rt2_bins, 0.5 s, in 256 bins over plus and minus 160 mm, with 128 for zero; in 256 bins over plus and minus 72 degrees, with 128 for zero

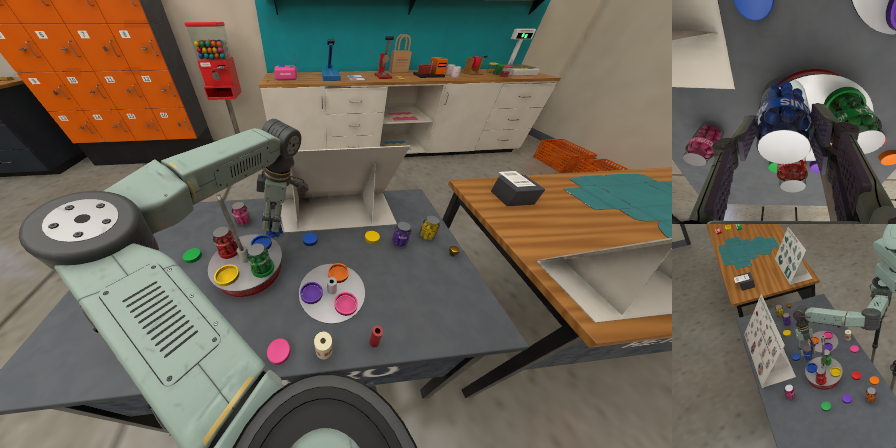R 759 128 915, -1 27 -96, -100 -3 0, 54. Base. Camera 239 -9 1354, 73 -8 -68, -11 -99 0

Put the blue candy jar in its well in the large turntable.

0 126 162 117 128 128 142 159 128 128 128
